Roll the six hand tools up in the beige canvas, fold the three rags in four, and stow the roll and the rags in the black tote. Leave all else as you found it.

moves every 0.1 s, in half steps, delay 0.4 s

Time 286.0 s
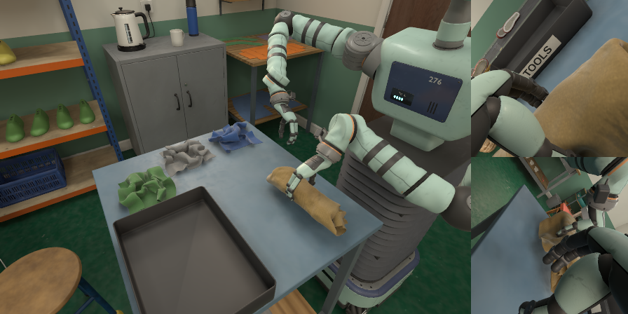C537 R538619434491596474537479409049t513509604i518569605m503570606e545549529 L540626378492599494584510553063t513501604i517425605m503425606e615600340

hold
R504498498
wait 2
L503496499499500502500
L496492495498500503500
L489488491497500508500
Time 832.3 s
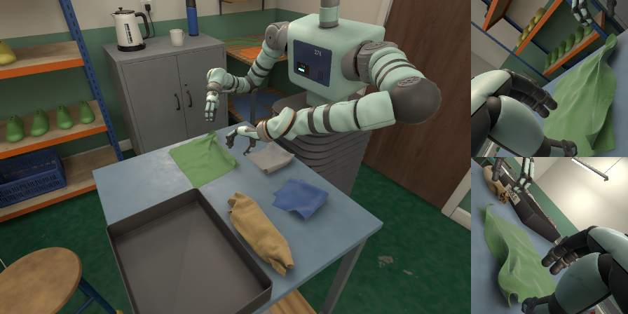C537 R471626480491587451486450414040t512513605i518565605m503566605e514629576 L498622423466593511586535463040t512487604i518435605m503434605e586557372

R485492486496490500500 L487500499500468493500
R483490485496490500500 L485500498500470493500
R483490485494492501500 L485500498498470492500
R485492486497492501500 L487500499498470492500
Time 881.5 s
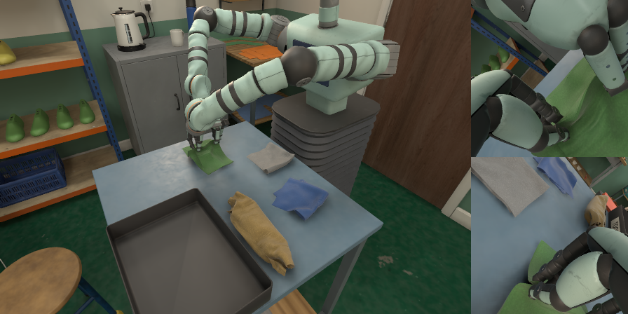C537 R479630447500600500553500415000t513527605i517540605m502541605e468544525 L462630437500600500553500415000t513471605i518460605m502460605e535551410

R504464505 L499462509
R503466507502500501500 L498462511
R502464508 L498462511502500501500
R503466511502500501500 L497464512503500502500
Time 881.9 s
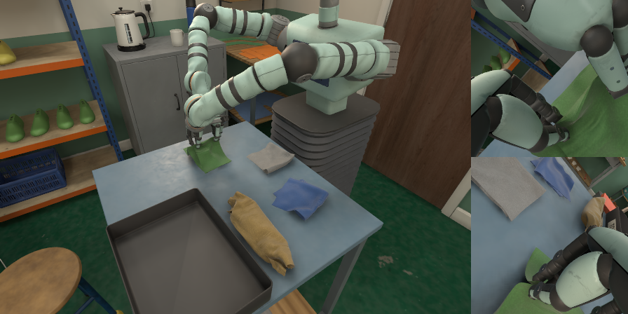C537 R479626448500600500553500415000t513527605i517540605m502541605e469541526 L461627438500600500553500415000t513471605i518460605m502460605e535548411

R499466513503500502500 L498464515
R498466515503500502500 L499464513503500502500
R499468516503500502500 L498466515503500502500
R500472514503500502500 L499468513502500504500
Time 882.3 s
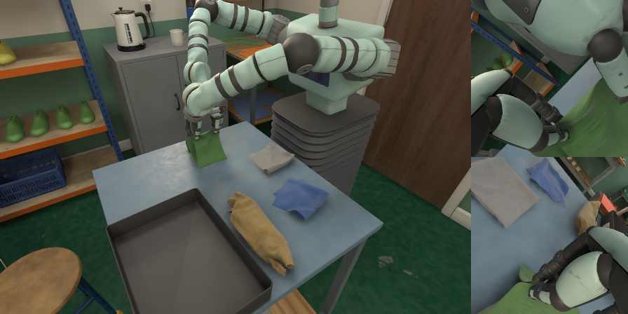C537 R479618449499600501553501415000t513527605i517540605m502541605e470534529 L460619440500600501553501415000t513471605i518460605m502460605e536542412

R500478512503500502500 L500474512503500502500
R500484507t503530487 L500482507
L501490503502500501500
Rm503491496
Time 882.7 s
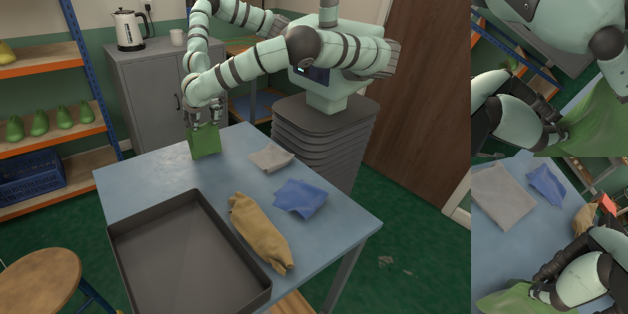C537 R478612452498600502553503415000t513527605i517540605m502541605e471530531 L459613443499600503553503415000t513471605i518460605m502460605e536540412

hold
Ri498482490
Rm503490495
hold
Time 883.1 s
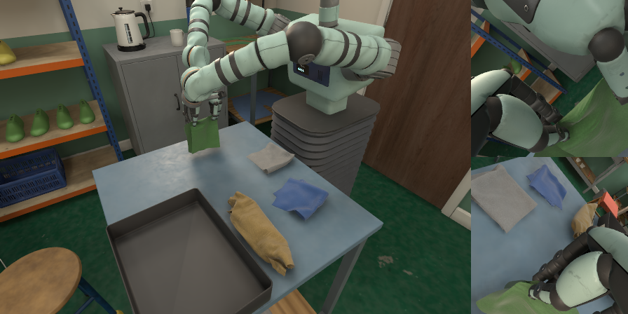C537 R477609454497600504553505415000t513528605i517540605m502541605e472527533 L459609445497600505553505415000t513471605i518460605m502460605e537538413

hold
hold
hold
hold
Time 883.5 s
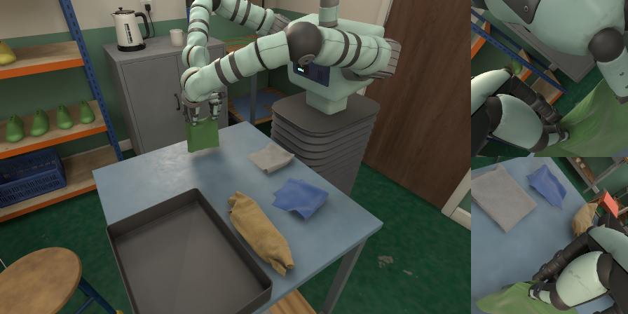C537 R477609454497600504553505415000t513528605i517540605m502541605e472527533 L459609445497600505553505415000t513471605i518460605m502460605e537538412

hold
hold
hold
hold
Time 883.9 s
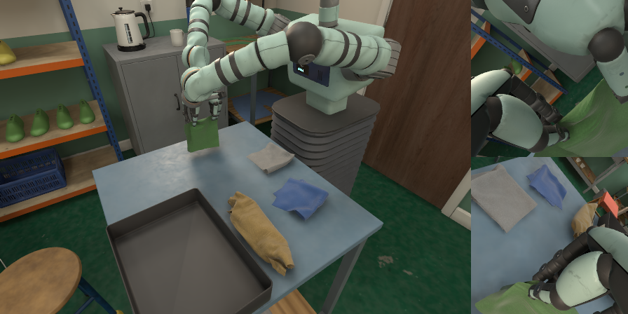C537 R477609454497600504553505415000t513527605i517540605m502541605e472527533 L459609445497600505553505415000t513471605i518460605m502460605e537538412

hold
hold
hold
hold
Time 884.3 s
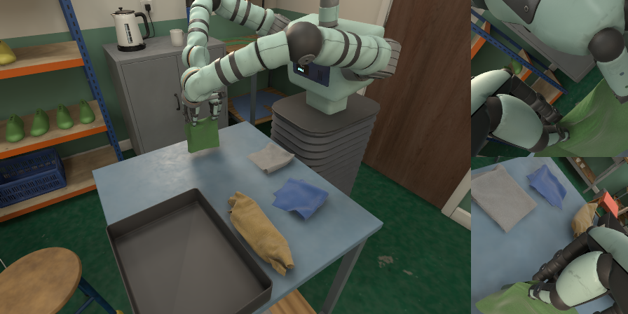C537 R477609454497600504553505415000t513527605i517540605m502541605e472527533 L459609445497600505553505415000t513471605i518460605m502460605e537538412

hold
hold
R503498502503502502500 L503496499503500502500
R503500502507502504500 L504498500507500504500
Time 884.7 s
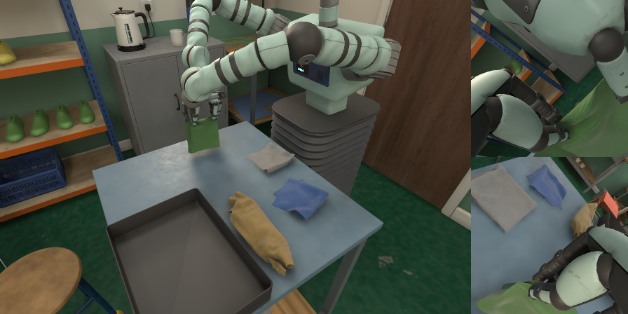C537 R477609454497600504553505415000t513527605i517540605m502541605e472527533 L459609445497600505553505415000t513471605i518460605m502460605e537538412

R506500501510500506500 L504498500510500506500
R507500500514500508500 L504498500512500507500
R507500500514500508500 L506500499514500508500
R506500501514500508500 L506500499513500510500
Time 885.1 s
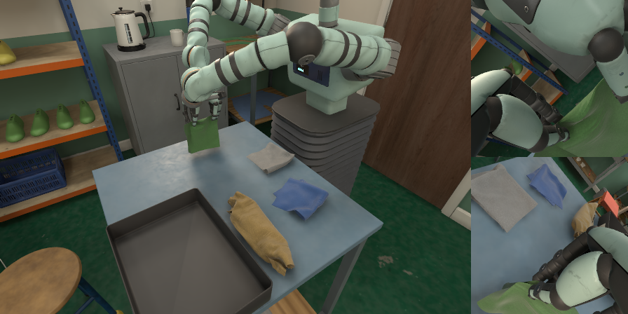C537 R477609454496600506553507415000t513527605i517540605m502541605e473526532 L459609445496600506553507415000t513471605i518460605m502460605e537539411

R505500503514500508500 L504500500513500510500
R503500502514500508500 L504500500515500509500
R504502500514500508500 L503498502515500509500
R506502501515500509500 L503498499514500508500
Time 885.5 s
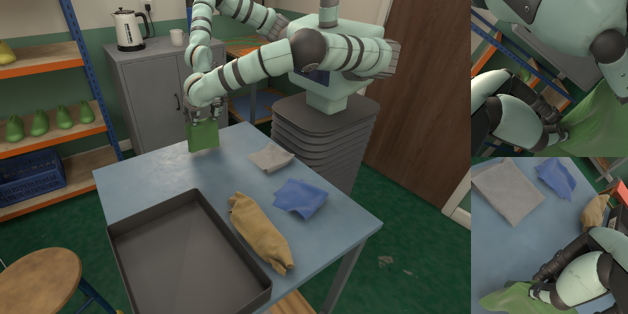C537 R478610454491599514552516416000t513527605i517540605m502541605e476523527 L459610445492599514552516416000t513471605i518460605m502460605e539541407

R505500503515500509500 L504500500514500508500
R505498503514500508500 L504500500514500508500
R503500502509500508500 L503498502512500507500
R503500502506500506500 L502498501509500505500
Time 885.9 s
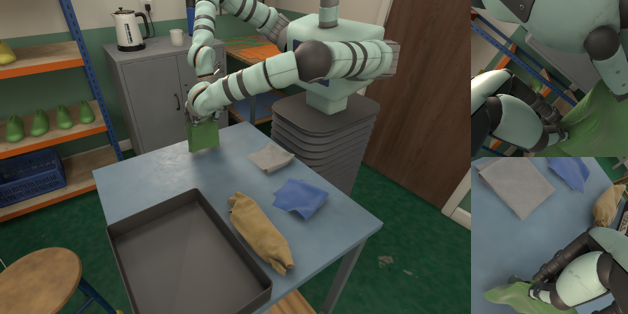C537 R478610455485596524551528419000t513527605i517540605m502541605e479520521 L459611446485596524551528419000t513471605i518460605m502460605e541546402

hold
R503498502502500501500
hold
hold
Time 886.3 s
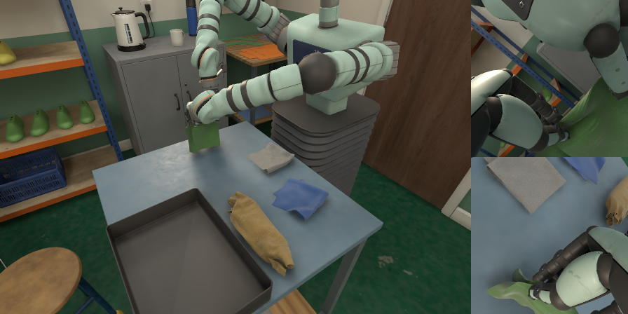C537 R478611455479592533549539422000t513527605i517539605m502541605e484517515 L460611446480592533549539422000t513471605i518460605m502460605e543552398

hold
hold
hold
hold
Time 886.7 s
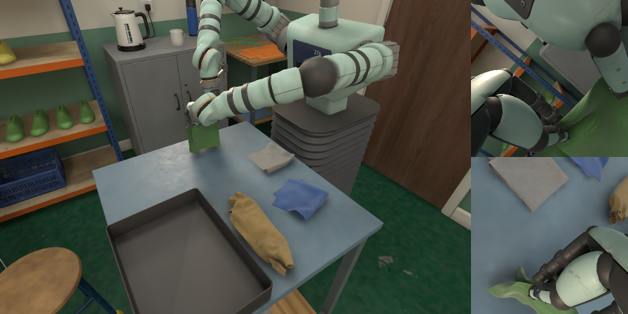C537 R478611455478591534548541423000t513527605i517539605m502541605e484517514 L460611446479591535548541422000t513471605i518460605m502460605e544553397

hold
hold
hold
R508502495 L506500494
R513506487502500501500 L513506487501500503500
